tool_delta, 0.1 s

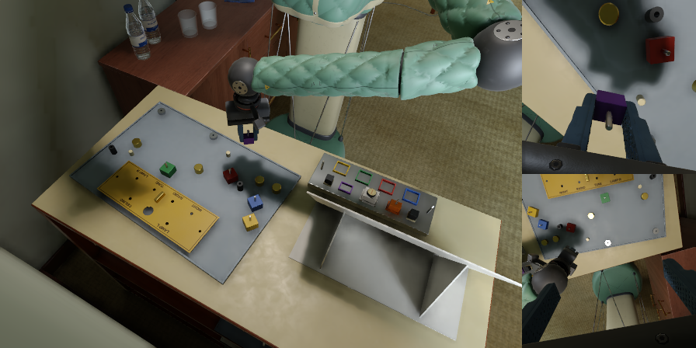R -222 295 664, 0 100 0, -85 0 53, 110. L -31 720 638, -1 100 0, -99 -1 -14, 29. Camera 1660, 1 82 58, 100 -1 0

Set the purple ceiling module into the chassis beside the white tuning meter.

R500499501500500500500 L529450500501500516472
